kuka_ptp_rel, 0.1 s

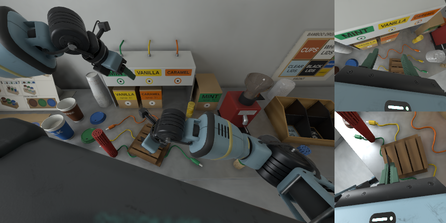R joints 74 2 -80 105 -126 77 18, 326 169 139, 9 48 -87, 98 -19 0, 3. L joints 115 71 -87 123 -102 73 42, 481 305 329, 56 -13 -82, -22 -98 0, 64. Torso joints 491. Base. Head 17 49. Camera 123 24 592, 63 19 -75, 29 -96 0

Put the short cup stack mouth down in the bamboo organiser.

R: PTP_REL {A1 0.17, A2 3.06, A3 1.35, A4 3.38, A5 -0.51, A6 1.71, A7 3.28}
R: GRIP(3.5)
L: PTP_REL {A1 -1.28, A2 2.28, A3 0.11, A4 -2.01, A5 0.32, A6 -1.62, A7 -3.58}
L: GRIP(89.5)
